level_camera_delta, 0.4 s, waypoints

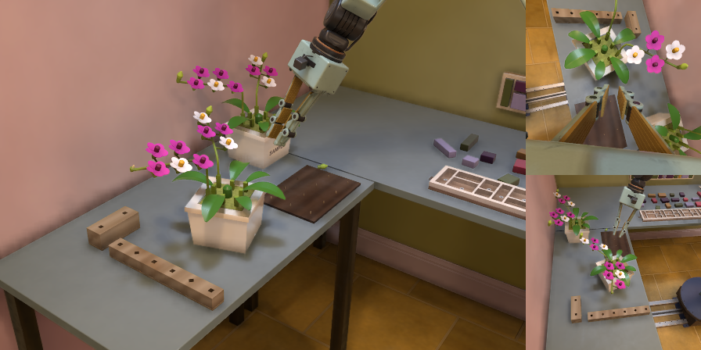R 47 690 1462, -46 89 -4, -52 -23 82, 24. Camera 921, 0 49 87, 100 -1 0

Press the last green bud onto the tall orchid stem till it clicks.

R587551613491501503500
